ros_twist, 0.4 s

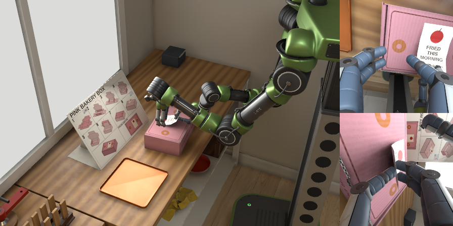R 545 -13 125, 84 -8 -54, 54 -4 84, 0, tips 0 -7 145, 12 6 146, -12 6 146. L 594 77 163, 0 0 -100, -3 -100 0, 34, tips 0 26 145, 12 -25 147, -12 -25 147. Base. Camera 163 1589 1414, 20 -77 -61, -97 -26 0

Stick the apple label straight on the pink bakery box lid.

right_twist: {linear: {x: -0.001, y: 0.000, z: -0.002}, angular: {x: 0.00, y: 0.00, z: 0.00}}
right_gripper: {position: 0.000}
right_thumb: {thumb_x: 0.000, thumb_y: 0.000, thumb_z: 0.000}
right_index: {index_x: 0.000, index_y: 0.000, index_z: 0.000}
right_middle: {middle_x: 0.000, middle_y: 0.000, middle_z: 0.000}
left_twist: {linear: {x: 0.000, y: 0.000, z: 0.000}, angular: {x: 0.00, y: 0.00, z: 0.00}}
left_gripper: {position: 0.033}
left_thumb: {thumb_x: 0.000, thumb_y: 0.000, thumb_z: 0.000}
left_index: {index_x: 0.000, index_y: 0.000, index_z: 0.000}
left_middle: {middle_x: 0.000, middle_y: 0.000, middle_z: 0.000}
cmd_vel: {linear: {x: 0.000, y: 0.000}, angular: {z: 0.000}}
